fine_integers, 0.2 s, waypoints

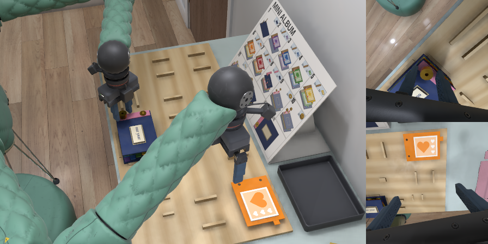R 624 -662 238, 0 0 -100, 0 -100 0, 110. L 491 -265 72, 0 0 -100, 93 37 0, 36. Camera 290 -1255 1065, 25 64 -72, 92 -39 -2
62435,-66249,23837,-31405,2,29,11000,49059,-26500,7171,-17616,-25997,-18,3622

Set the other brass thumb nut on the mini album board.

62452,-66243,23829,-31413,3,14,11000,49052,-26505,7120,-17513,-26050,-19,22
